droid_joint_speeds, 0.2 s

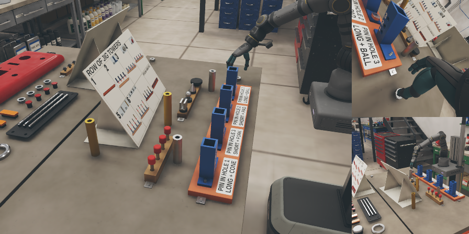R joints -43 24 -61 114 71 45 -88, 503 -10 952, 0 0 -100, 89 46 0, 54, tips 13 6 104, 17 73 105, 3 73 105. Torso joints 531. Base. Camera 426 1294 1521, 23 -81 -54, -96 -27 0

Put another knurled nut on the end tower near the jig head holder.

[0.41, 0.26, 0.23, -0.01, 0.33, 0.14, -0.46, 0.32, 0.000, 0.000, 0.000, 0.000, 0.000, 0.000, 0.000, 0.000, 0.000, 0.000, 0.000, 0.000, 0.00]
